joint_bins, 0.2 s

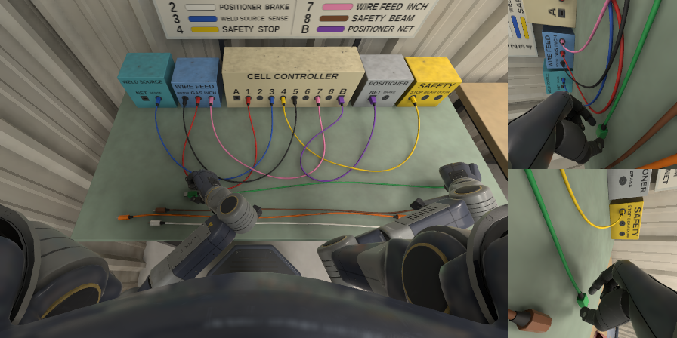R joints 12 10 55 96 16 -51 -88, 339 -612 25, -3 -70 -71, 100 -4 0, 12, tips 16 28 125, 15 66 126, 6 44 74, -10 40 66, -21 39 60. L joints -25 -11 -24 110 -61 -99 25, 318 176 25, -4 71 -70, -100 -6 0, 12, tips 15 -28 124, 15 -66 125, 6 -43 74, -10 -40 66, -21 -39 59. Torso joints 620. Base. Head 0 63. Camera 95 -1 621, 45 0 -89, 0 -100 0

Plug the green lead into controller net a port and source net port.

128 125 127 122 131 136 127 33 128 128 128 128 128 128 128 128 128 128 128 128 128 128 128 129 126 130 122 130 134 134 30 128 128 128 128 128 128 128 128 128 128 128 128 128 128 128 128 128 128 128 128 128
